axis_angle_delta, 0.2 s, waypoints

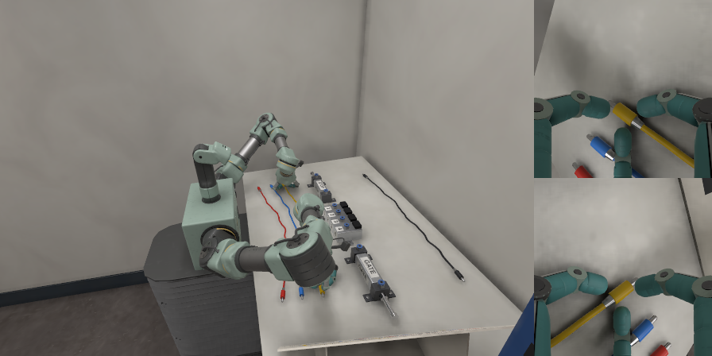R 337 -327 14, 1 -60 -80, -86 -42 30, 31, tips 0 -25 133, 19 11 132, -21 11 132. L 336 288 15, 1 61 -79, 86 -41 -31, 30, tips 0 24 133, 19 -11 133, -19 -11 132. Base. Camera 166 -866 718, 7 87 -49, 99 -13 -9

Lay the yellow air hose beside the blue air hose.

right position: 3.6 0.0 3.7; rotation: 0.46 0.09 0.88 8.9; gripper: 3.0; thumb: 0.0 0.2 0.0; index: 0.1 0.1 0.0; middle: 0.0 0.0 0.0
left position: 3.0 -0.9 4.2; rotation: 0.16 0.01 -0.99 4.9; gripper: 3.0; thumb: 0.0 0.0 0.0; index: 0.0 0.0 0.0; middle: 0.0 0.0 0.0
base: 0.0 0.0 0.0
